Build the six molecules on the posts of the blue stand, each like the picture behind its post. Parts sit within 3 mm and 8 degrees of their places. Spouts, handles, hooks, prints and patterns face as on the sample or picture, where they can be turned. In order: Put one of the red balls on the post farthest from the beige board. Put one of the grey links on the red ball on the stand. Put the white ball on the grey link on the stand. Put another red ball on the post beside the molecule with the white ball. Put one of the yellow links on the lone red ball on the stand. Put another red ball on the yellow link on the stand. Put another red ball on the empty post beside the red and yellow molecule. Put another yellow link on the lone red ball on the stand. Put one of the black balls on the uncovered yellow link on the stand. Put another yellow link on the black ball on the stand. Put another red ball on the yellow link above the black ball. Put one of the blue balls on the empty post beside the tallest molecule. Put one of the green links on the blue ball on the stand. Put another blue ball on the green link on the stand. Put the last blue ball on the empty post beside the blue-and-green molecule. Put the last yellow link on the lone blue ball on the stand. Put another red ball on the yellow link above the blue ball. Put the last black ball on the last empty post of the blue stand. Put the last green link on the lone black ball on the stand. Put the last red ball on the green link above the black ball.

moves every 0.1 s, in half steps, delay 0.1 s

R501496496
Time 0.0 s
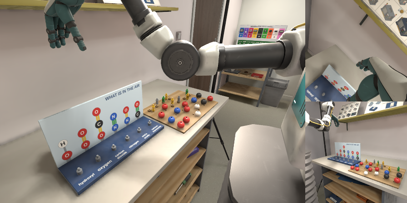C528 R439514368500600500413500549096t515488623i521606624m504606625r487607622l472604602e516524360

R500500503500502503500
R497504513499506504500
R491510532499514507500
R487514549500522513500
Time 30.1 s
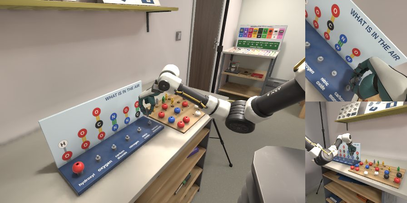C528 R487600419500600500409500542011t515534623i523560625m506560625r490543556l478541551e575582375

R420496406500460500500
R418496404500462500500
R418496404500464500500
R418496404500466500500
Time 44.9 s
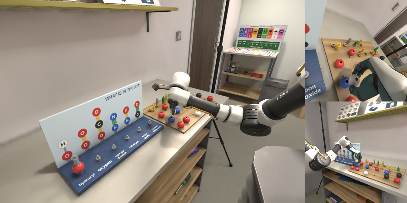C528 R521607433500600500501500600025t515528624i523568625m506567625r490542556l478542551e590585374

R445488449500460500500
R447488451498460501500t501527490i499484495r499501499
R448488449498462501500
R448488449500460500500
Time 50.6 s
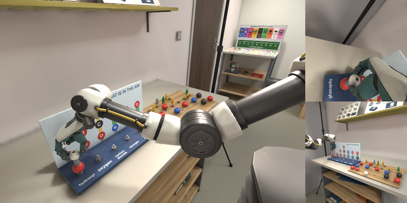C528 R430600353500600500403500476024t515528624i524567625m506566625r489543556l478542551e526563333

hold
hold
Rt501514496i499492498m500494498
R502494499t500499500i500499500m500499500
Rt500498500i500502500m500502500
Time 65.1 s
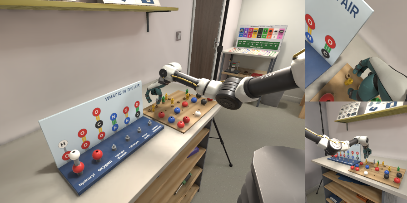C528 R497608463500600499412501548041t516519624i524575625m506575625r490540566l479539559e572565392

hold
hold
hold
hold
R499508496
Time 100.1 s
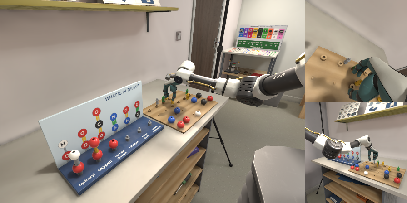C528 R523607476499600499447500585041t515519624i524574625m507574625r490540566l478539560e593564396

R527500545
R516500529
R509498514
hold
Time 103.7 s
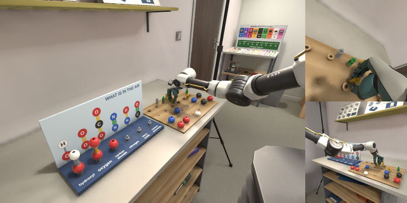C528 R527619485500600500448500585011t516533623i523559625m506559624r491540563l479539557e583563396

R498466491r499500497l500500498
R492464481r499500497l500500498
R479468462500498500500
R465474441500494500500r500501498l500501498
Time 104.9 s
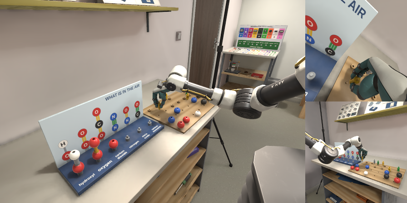C528 R505608451500600500430500571011t516533623i525558625m506559624r490541557l478541551e588573388

R431484401500468500500t501517495r499501499
R432484398500468500500
R430484399500468500500
R430486399498470501500
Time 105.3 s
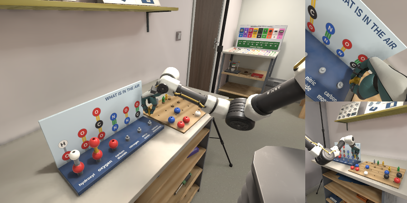C528 R491605431500600500416500555011t515533623i525558625m506559624r490542556l478542551e578580379

R430484402498470501500
R430486399498472501500
R429486401500472500500
R429488401500476500500
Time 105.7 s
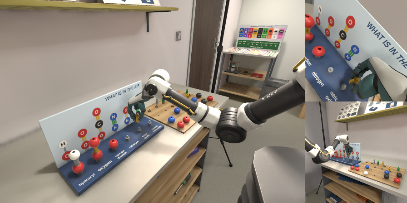C528 R476603410500600500406500535011t515533624i525558625m506559624r490542556l478542551e565583367

R430486405500478500500
R431488407500482500500
R438490419500488500500
R448494431500494500500
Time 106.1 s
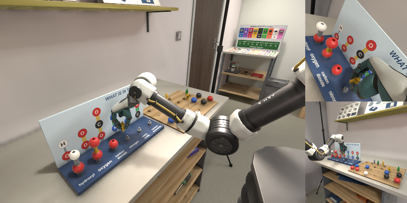C528 R464601394500600500403500523011t515533624i525558625m506559624r490542556l478542551e551582353

R462496448
R475500463500498500500
R485500479
R494500489
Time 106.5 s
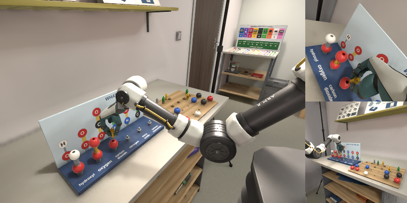C528 R455601383500600500402501519011t515533624i525558625m506559624r490542556l478542551e544580344

hold
Rt501518493m500492497r500501500
hold
hold
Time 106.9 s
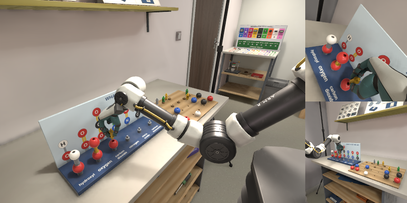C528 R454602382500600500402500519011t515533624i525558625m506560625r490543556l478542551e543580344

hold
hold
R502498499
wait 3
R502502496
R503508495
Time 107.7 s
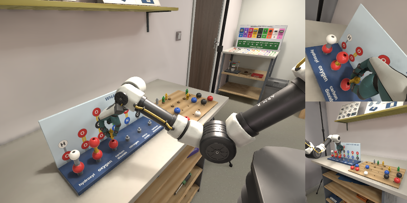C528 R454602382500600500402500519010t515533623i525558625m507560625r490543556l478542551e543580344

R503512495
R502510496
R500508497
R500508497
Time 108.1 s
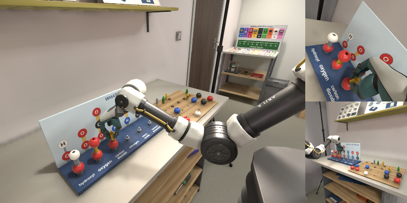C528 R454604382500600500402500519010t515533623i525558625m507560625r490543556l478542551e544581343

hold
hold
hold
R503508497
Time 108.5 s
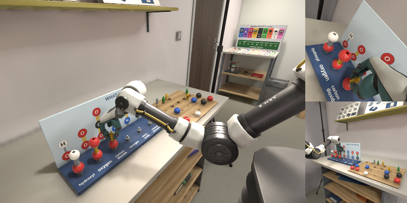C528 R454605382500600500402500519010t515533623i525558625m507560625r490543556l478542551e544581343

R503512497t503517494i497489496m499491496
R503518497500500500500
R503518497
R503516497
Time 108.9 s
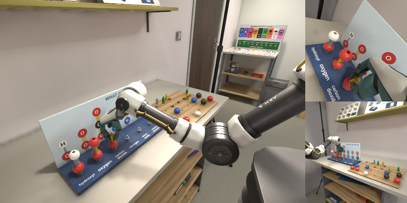C528 R454607382499600500402500519010t515533623i524558625m506559625r490543556l478542551e545581343

hold
R503504497
R503500497
R502498499
hold
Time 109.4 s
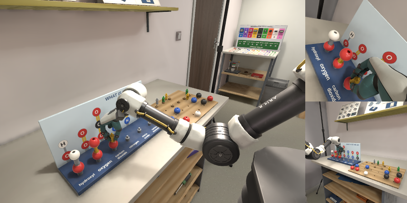C528 R454607382499600500402499519010t515533623i524558625m506559625r490543556l478542551e545581343

hold
hold
R503498497t501509497i498495498m500496498
R503496497t500499500i500499500m500499500
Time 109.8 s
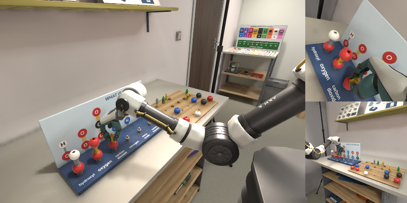C528 R454607382500600500402500519010t516533623i524558625m506559625r490543556l478542551e545581343

Rt500498500i500502500m500502500
R500492497t500496500i500504500m500504500
R500482497t500490500i501513500m500512500r500499502l500499501
R500468497t500483501i500518500m500519500r500500504l501497503
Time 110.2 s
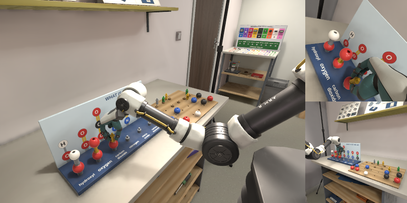C528 R455606382500600500402500519017t515530623i524561625m506562625r490543556l478542551e545581343

R503456500t500488501m500514501r500499505l500499504
R507452505i499508500r500497505l500499503
R522456523500506500500r500497504l501499506
R539468541500512500500r500498503
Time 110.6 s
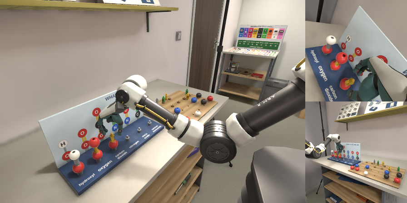C528 R455599383500600500402500519047t515516624i524578625m506578626r490541562l478540555e544580344

R559478555500524500500r500500502
R571486564500532500500r500500502
R574490561500538500500
R570496554502540499500r500501501
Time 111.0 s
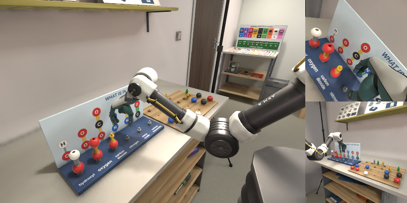C528 R466595394500600500407500536047t515516624i524578625m506578626r490540565l479539559e550582351

R565500545502540499500r500501501
R563500542500540500500
R559500540500540500500
R557500538500540500500
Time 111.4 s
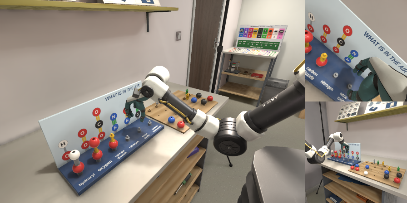C528 R478596402500600500417500556047t515516624i524578625m506578626r490540566l479539559e559586356

R555504535502540499500
R555502532502540499500
R554502531502540499500
R555502532500540500500
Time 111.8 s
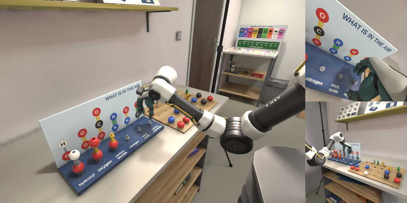C528 R490597411500600500438500579047t515516624i524578625m506578626r490540566l479539559e566588359

R552504532500540500500
R555504532499540498500
R554504531499540498500
R555504532500540500500
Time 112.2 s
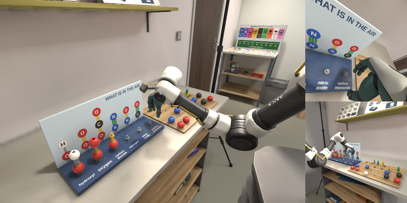C528 R500598418500600500462500592047t515516624i524578625m506578626r490540566l479539559e573588363

R556504534502540499500
R558504535502540499500
R559504537500540500500
R560504539500540500500
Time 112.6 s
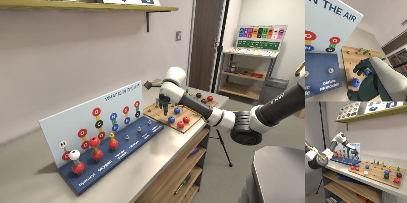C528 R511600425500600500488500599047t515516624i524578625m506578626r490540566l479539559e579587368

R566504542500540500500
R570504544500540497500
R578504550502538499500
R579504552500534500500
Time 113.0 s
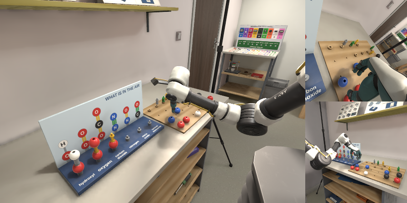C528 R522601432500600500512500599047t515516624i524578625m506578626r490540566l479539559e587584376

R575502547500526500500
R563500539500516500500
R547500526
R533500515
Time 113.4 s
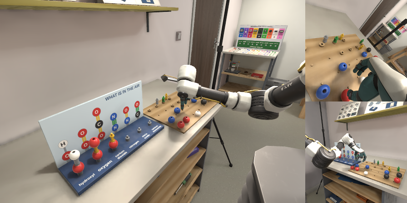C528 R538602443500600500530500595047t515516624i524578625m506578626r490540566l479539559e601575387

R515498503
R504496499
hold
hold
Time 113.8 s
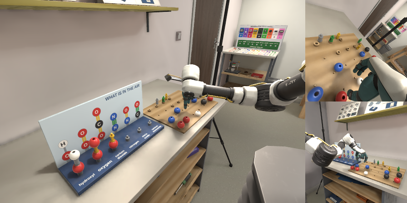C528 R541603444499600500530500595047t515516624i524578625m506578626r490540566l479539559e608569391

hold
hold
R499498498
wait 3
B499499500
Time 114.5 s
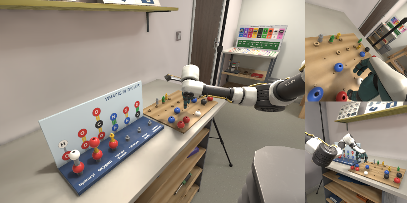C528 R541603444500600500530500595047t515516624i524578625m506578626r490540566l479539559e608569390

B498494500
B495486500
B492479500
B490473500
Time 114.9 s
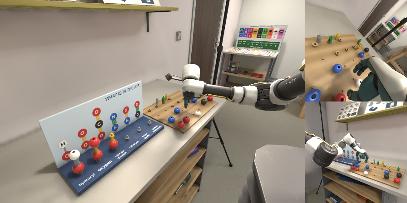C528 R542602446500600500530500595047t515516624i524578625m506578626r490540566l479539559e610569393

B488468499
B487464499
B486462499
B486461500
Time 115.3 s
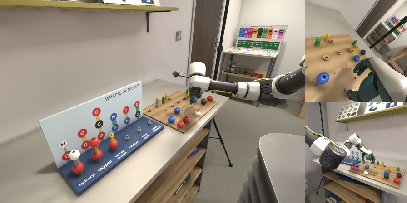C528 R553603459500600500530500595047t515516624i524578625m506578626r490540566l479539559e618569403

B486462500
B487465500
B489469499
R496496495 B490473499
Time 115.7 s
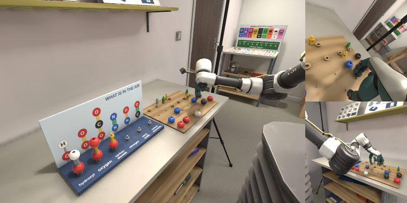C528 R563603472499600500530500595047t515516624i524578625m506578626r490540566l479539559e629569416

B492479500
B495486500
hold
hold
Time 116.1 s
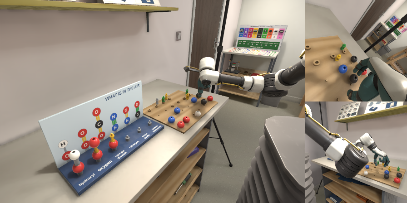C528 R568603478499600500530500595047t515516624i524578625m506578626r490540566l479539559e635569424

hold
hold
hold
hold
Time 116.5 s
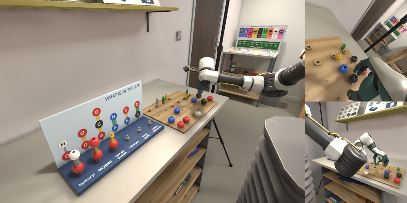C528 R568603477500600500531500595047t515516624i524578625m506578626r490540566l479539559e635569424

hold
hold
hold
hold
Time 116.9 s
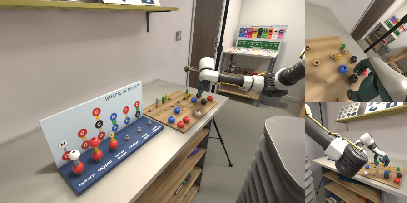C528 R568603478500600500531500595047t515516624i524578625m506578626r490540566l479539559e635569424

hold
R507500505500502500500
R517504512500506500500
R527508520500514500500
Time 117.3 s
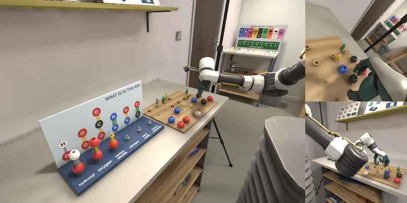C528 R569603479500600500531500595047t515516624i524578625m506578626r490540566l479539559e635569424

R531512521500520500500
R532512523500522500500
R531514521502520499500
R527510520502514499500
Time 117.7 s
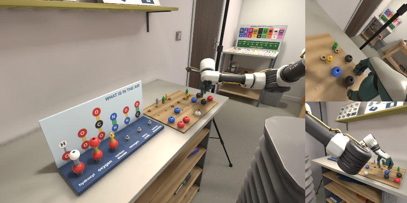C528 R575606483499600500543500590047t515516624i524578625m506578626r490540566l479539559e638565426

R521510513500508500500
R511504507500504500500
hold
R500496497
